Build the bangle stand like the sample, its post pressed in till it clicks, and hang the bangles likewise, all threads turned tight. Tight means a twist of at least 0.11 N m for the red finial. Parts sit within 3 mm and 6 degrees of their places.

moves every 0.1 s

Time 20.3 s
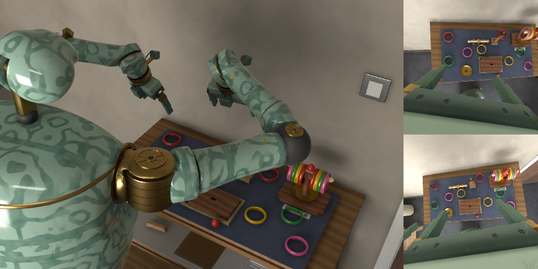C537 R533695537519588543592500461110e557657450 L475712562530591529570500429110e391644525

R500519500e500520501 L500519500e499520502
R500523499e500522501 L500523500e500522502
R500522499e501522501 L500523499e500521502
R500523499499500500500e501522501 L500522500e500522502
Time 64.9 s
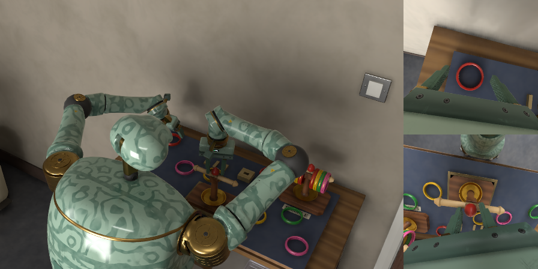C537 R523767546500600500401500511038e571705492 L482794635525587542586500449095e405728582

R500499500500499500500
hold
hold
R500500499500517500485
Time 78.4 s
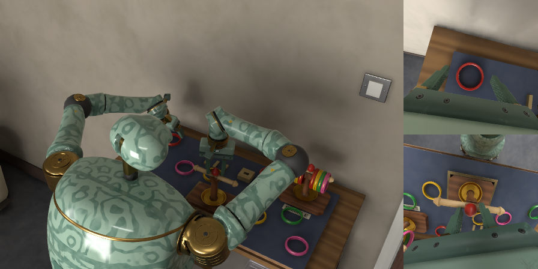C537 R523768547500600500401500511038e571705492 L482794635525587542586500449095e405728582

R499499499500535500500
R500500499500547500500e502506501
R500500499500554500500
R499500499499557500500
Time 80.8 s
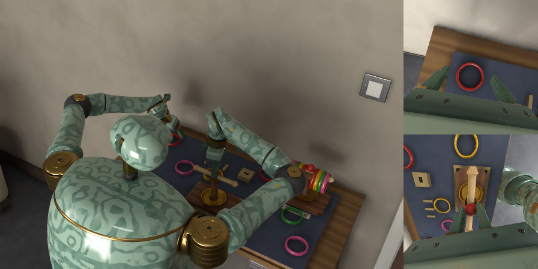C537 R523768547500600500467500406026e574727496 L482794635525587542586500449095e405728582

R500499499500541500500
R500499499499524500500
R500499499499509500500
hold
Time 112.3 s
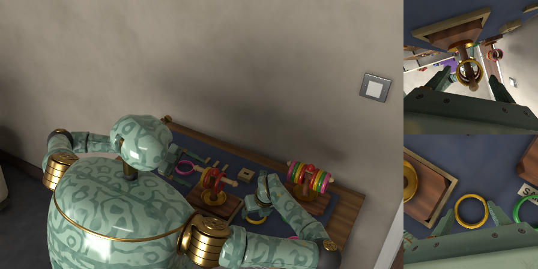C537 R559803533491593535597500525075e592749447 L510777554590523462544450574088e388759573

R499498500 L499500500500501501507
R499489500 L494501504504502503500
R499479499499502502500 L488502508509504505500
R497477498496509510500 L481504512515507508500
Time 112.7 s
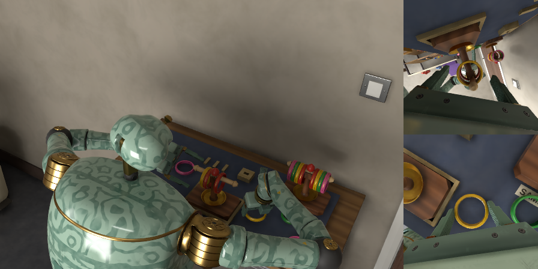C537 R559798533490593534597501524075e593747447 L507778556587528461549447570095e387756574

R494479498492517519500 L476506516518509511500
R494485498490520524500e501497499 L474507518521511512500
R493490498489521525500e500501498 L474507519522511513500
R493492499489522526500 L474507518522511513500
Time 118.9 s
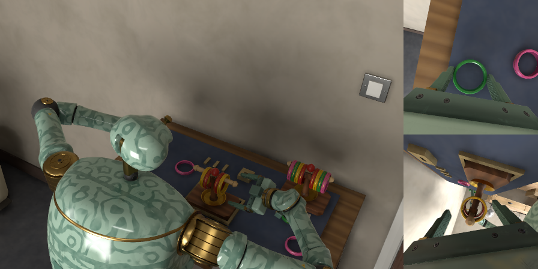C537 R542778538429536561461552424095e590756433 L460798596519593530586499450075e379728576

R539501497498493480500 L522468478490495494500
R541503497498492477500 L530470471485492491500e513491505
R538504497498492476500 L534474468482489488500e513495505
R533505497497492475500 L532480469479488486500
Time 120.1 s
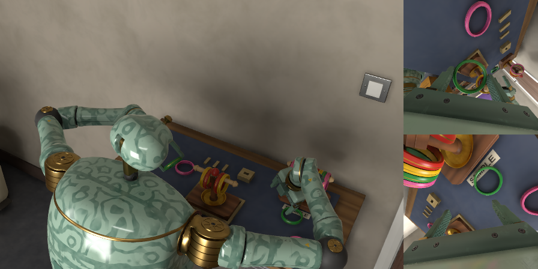C537 R580785534487593534546536419095e594741444 L488778567565570472576441528075e380739576

R519505499498491475500 L515494488477487485500
R520505498498492475500 L514494489477487485500e492518493
R519507498498493477500 L514494489478487486500
R517511499498494480500e500496504 L516494488481488488500
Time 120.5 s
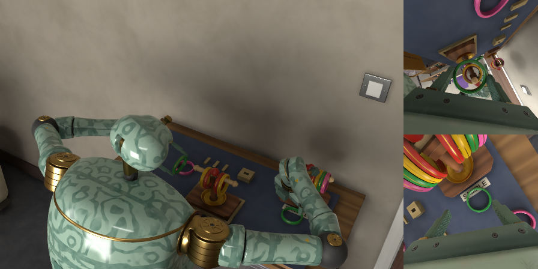C537 R588788534517594530565513425095e594739446 L495775562583545467555444562075e377747573

R514513499498495484500 L517495488485491490500
R508514499499497490500 L516497490491495493500
R503513500500498496500 L513499492496498497500
R501507500500499499500 L508499495499499499500
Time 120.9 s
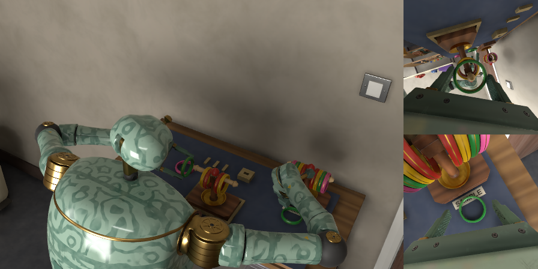C537 R592793533530591530570500428095e594740447 L501774558590532469544450574075e380752573

hold
L499500499500500500500
hold
hold
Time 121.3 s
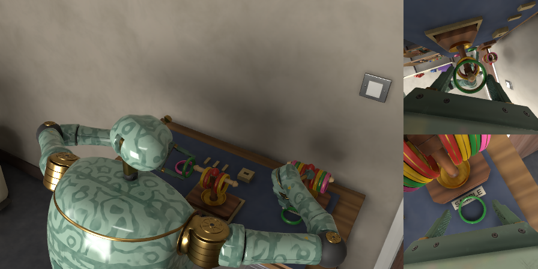C537 R593794533530591530570500429095e594740447 L502774557590531469543450575075e380752573

hold
hold
L510501496500501500500
L521502492500502500500
L526503488
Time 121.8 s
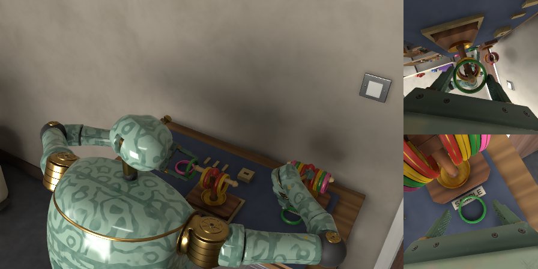C537 R593794533530591530570500429095e594740446 L506775556589531467544450574075e385752575

L524504487
L517505489500500500500
L510506493
L504504497
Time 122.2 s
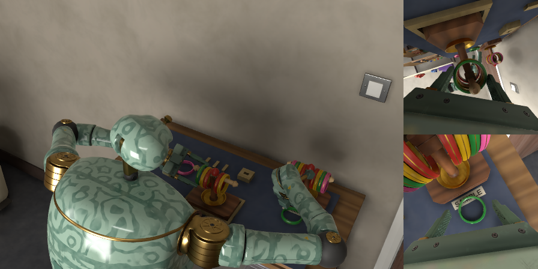C537 R593794533530591530570500429095e594740447 L514777551589531467545450574075e393752577

hold
hold
L500500500500500500514
hold
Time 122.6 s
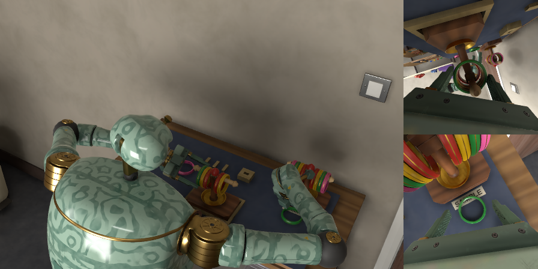C537 R593794533530591530570500429095e594740447 L514778551589531467545450574088e393752577

hold
hold
R499501500 L498499500
R499510500 L492499504
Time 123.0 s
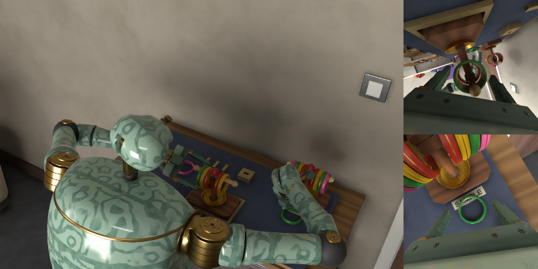C537 R592795534530591530570500429095e594740447 L514777551589531467545450574089e393752577

R500518501 L485500508
R500519501 L484500508
R500516500 L487500506
R500509499 L493499503
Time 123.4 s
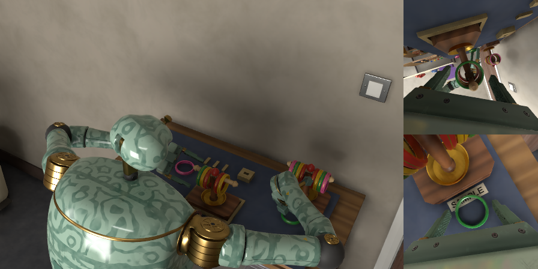C537 R592802534530591529570500429095e593743447 L508778555589531467545450574089e387754575

L497499501
hold
hold
R500500500500500500476
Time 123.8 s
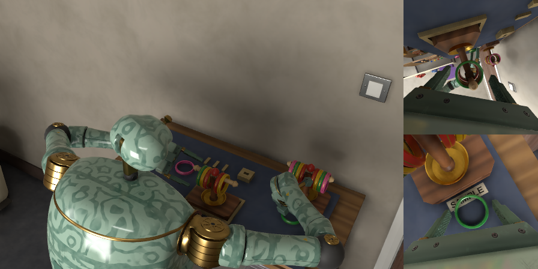C537 R592802534530591530570500429095e593744447 L508777555589531467545450574089e386754575

hold
hold
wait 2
R499499499500500500495
hold
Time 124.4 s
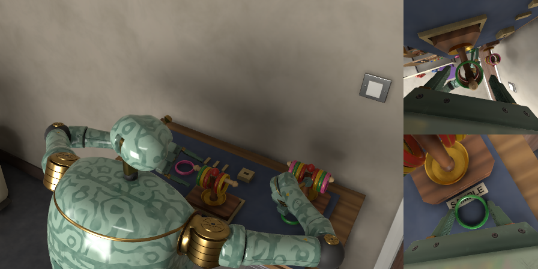C537 R592803534530591530570500429075e593744447 L508778555589531467545450574089e386754575

hold
hold
R500489500 L499501504505503503507
R497478499500501502500 L497503508511507505500
R487474498501505511500 L496505512518511507500
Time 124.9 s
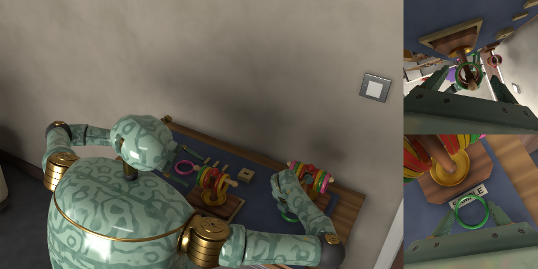C537 R592798534529591530570501428075e594742447 L507778557586537465550446568096e387752576

R478477497503508521500 L495506515523513510500
R474482497504510526500 L494506517525514511500
R472487496503510528500 L494507518525515511500
R472490496503511529500 L493507519526516511500
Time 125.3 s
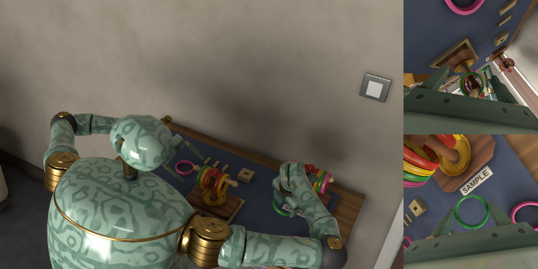C537 R582790533501595532554527420075e594741443 L505782564572560466569436533096e393744579

R473490497504511529500 L493506518527516512500
R473489498504511528500 L494505518527515512500
R474488498504511528500 L494505518526515511500
R474488498503511529500 L494505519526515511500
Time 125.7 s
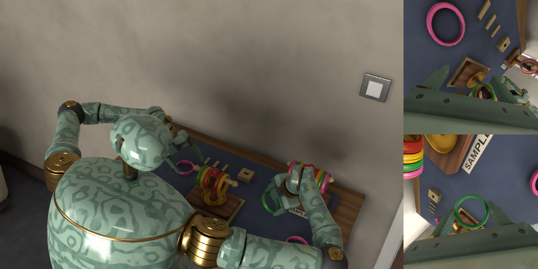C537 R570786532470586541525548416075e593744437 L503784572555581479581442490096e400734581

R475488498504510529500 L493505520526515511500
R475487498504510528500 L494504520526515511500
R475486498504511528500 L494503521526515511500
R475486498503511528500 L494503522527515511500e516476499
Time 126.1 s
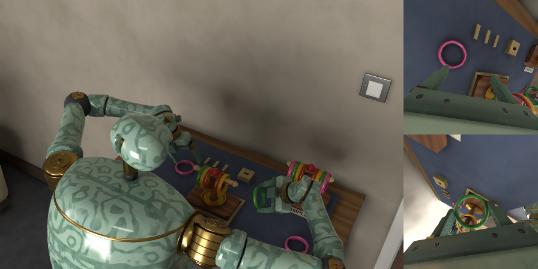C537 R560780532445565553489557418075e592746430 L500787581540592502581466452096e406724582

R476486498503510527500 L494504521526515511500
R476487500503509524500e497502487 L495508519522513510500
R476489502503507520500e498502492 L496513516518510508500
R480493504502504512500 L498515510511506504500
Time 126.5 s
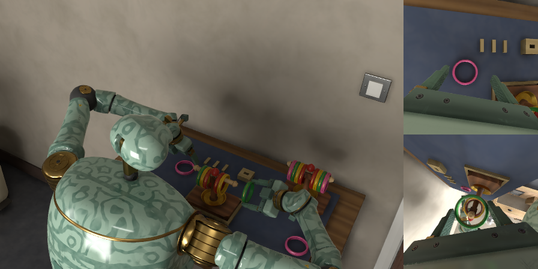C537 R549775532434540564459551425075e590747425 L498790590531591527572496430096e412718581

R484497505501502505500 L499514504505503502500
R491499504 L499508501
hold
hold
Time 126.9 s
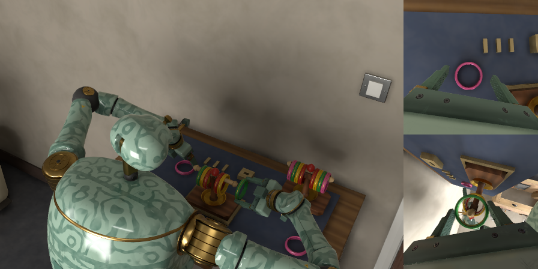C537 R545774534434537565455550426075e590749426 L498794591530591530570500428096e413720581

hold
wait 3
R490501506500499501500
R481502512500497501500
R476504514
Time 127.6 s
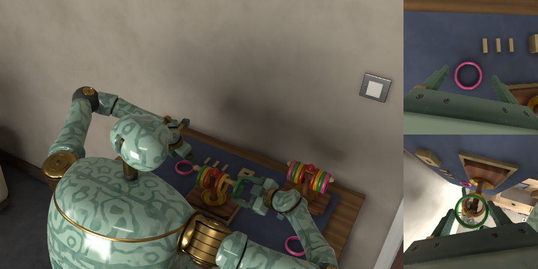C537 R541775536432536564456550425075e591751430 L498794591530591530570500428096e413720581

R476505513
R482506509
R490506505
R495504502
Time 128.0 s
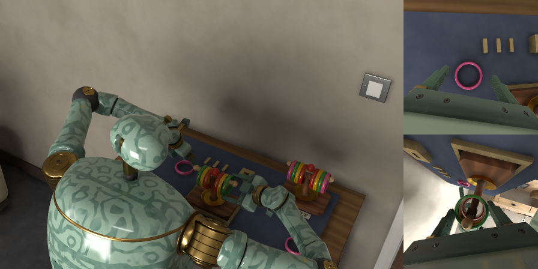C537 R534777541432536563457550425075e590755436 L498794591530591530570500428096e413720581

hold
hold
R500500499500500500513
hold
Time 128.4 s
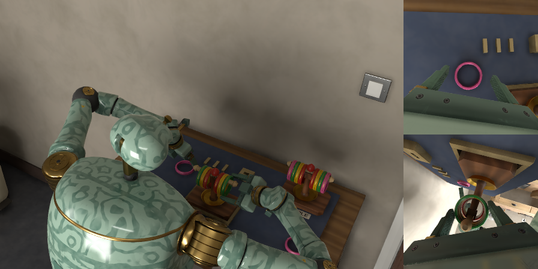C537 R534778541432536564456550425088e590755436 L498794591530591530570500428096e413720581

hold
hold
R501499499 L499501500
R507499496 L499510500
R514499492 L499519499
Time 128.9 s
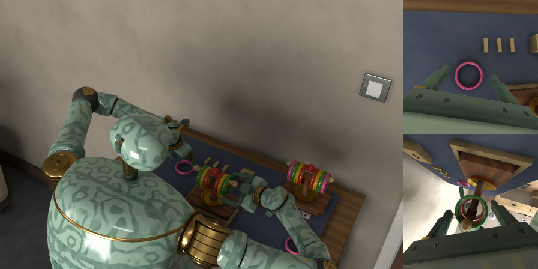C537 R535778540432536564457550425088e590755435 L498796591530591530570500428096e414721581

R516500491 L499520499
R512500492 L499516500
R506499496 L499509500
L500503500
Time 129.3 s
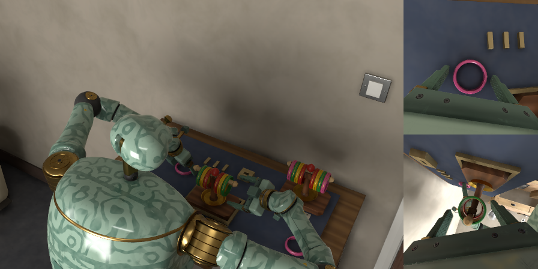C537 R540778537432536564456550425088e590753431 L498803591530591530570500428096e414725582

hold
hold
L499499499500500500475
hold
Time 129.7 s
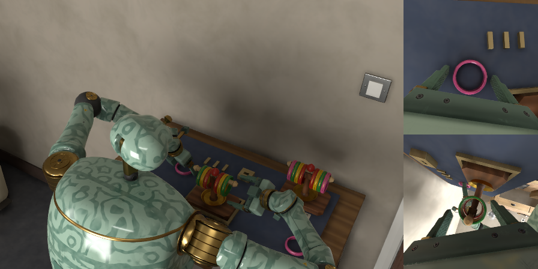C537 R540778537432536564457550425088e590753431 L498803591530591530570500428094e414725582

hold
L500500500
hold
hold
R507503492499499495507 L500489499
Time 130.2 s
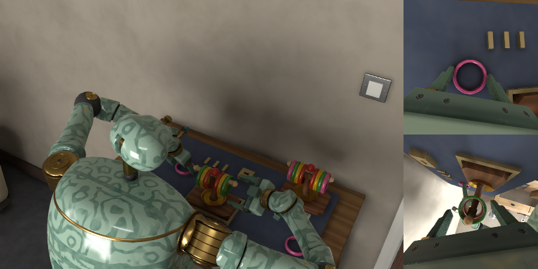C537 R540778537432537563457550425088e590753431 L498803591530591529570500428074e414725582

R516506484498497490500 L500478497497498499500
R525508476496495485500 L499473490489492495500
R531511472494494480500 L499475482480487491500
R534511471493494477500 L499482479475484488500e478505499
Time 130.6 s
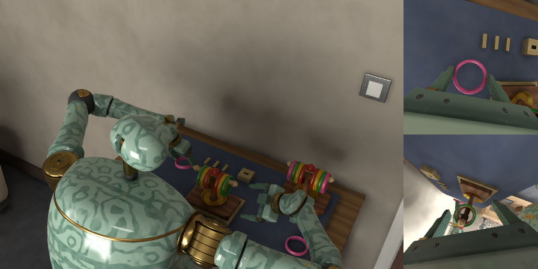C537 R550781528437554557472553420095e591746425 L498793587533592519577485438074e409723582

R533509473493493475500 L499487480474483488500e478511499
R531508476494492475500 L500489480474483488500e478517499
R530508479493493475500 L500490480473483488500e477520498
R529506481493493474500 L500489481473482487500e476520496
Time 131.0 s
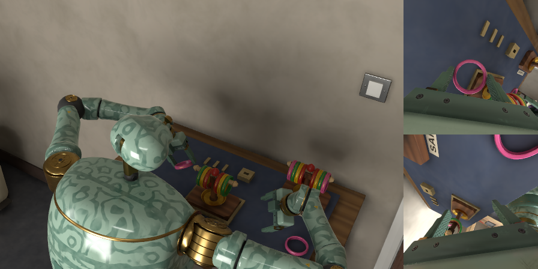C537 R565786516460581543503548412095e590740420 L497787578549587490584450477074e400729581

R528504482493492474500 L500488481473482487500
R527504483493493475500 L500489482474483488500
R527504484493493475500 L501489483474483488500
R526503485493493475500 L501488483473483487500
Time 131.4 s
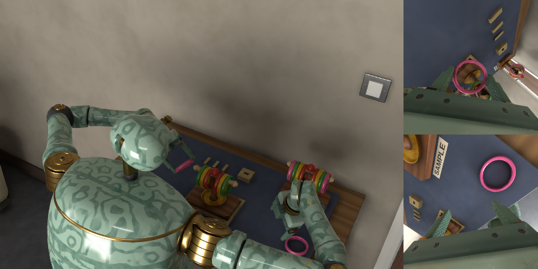C537 R576787509488595530528532410095e590737420 L498782570567570474574437522074e390737579

R526501485493493475500 L500487483473483487500
R526501486493493475500 L500486483474483488500
R526503486493493476500 L501486483475483488500
R523507488494494479500 L503488484478485489500
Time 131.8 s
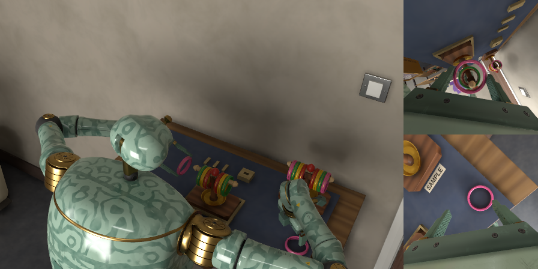C537 R587789503519596520545510411095e591737420 L498777563584546471553443563074e380745575

R518511490496495483500 L506490485482488491500
R512513494498497489500 L509493487489493494500
R505513497499498495500 L511496490495497497500
R501508499499499498500 L508499494
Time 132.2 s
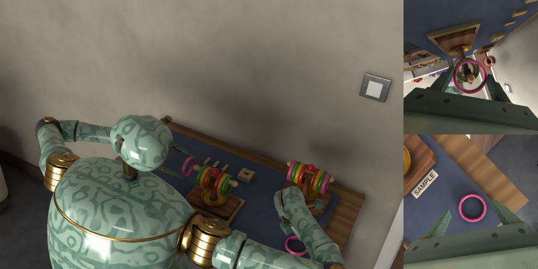C537 R591794500531593518549500413095e590738420 L501774558589536473543450575074e380747574

hold
hold
hold
hold
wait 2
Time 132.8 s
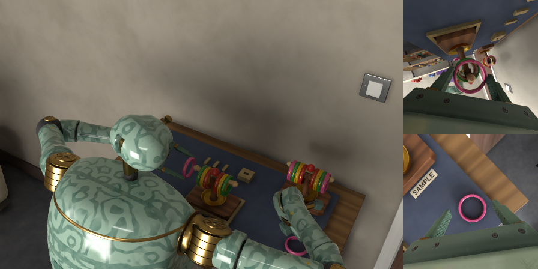C537 R591794500531593517549500413095e590738420 L502774558589536473543450575074e380747574

L506500497500501500500e508497504
L514501494500502501500
L518503492
R500500500 L518504491500501500500
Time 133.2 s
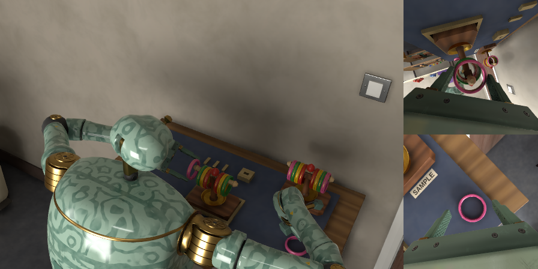C537 R591794500531593517549500413095e590738420 L507775555588537472545450574074e386746577

L514504492
L509504494
L504504497
L501504499
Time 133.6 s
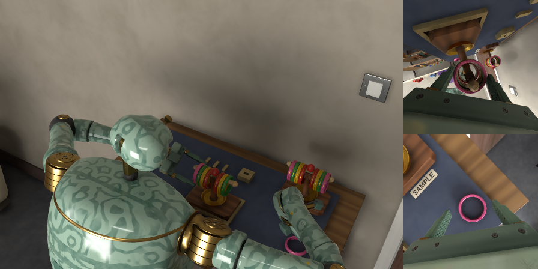C537 R591794500531593517549500413095e590738420 L511777553588537471545450574074e391748578

hold
hold
hold
L499500500500500500514
hold
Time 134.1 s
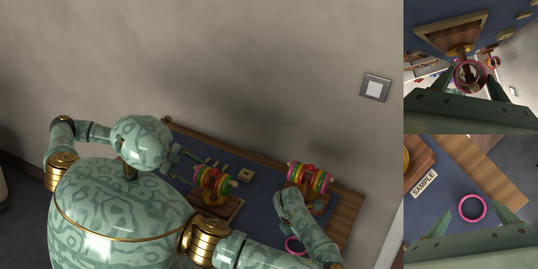C537 R591794500531593518549500413095e590738420 L511778553588537471545450574083e391748578

hold
hold
R501505500 L496499501
R501514500 L488499506
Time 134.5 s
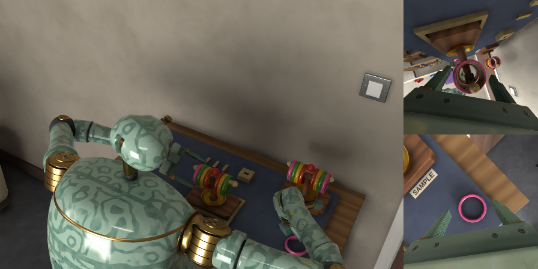C537 R592795501531593518549500413095e590738420 L510778553588537471545450574088e390748578

R501519500 L484500508
R500517500 L485500508
R500512500 L490500505
R500506500
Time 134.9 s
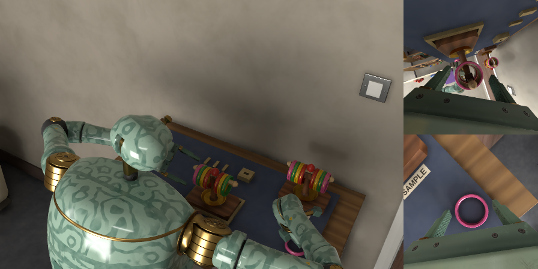C537 R592802501531593517549500413095e590740421 L505778557588537471545450574088e384749575

hold
L500499500
R500499500500501500476
hold
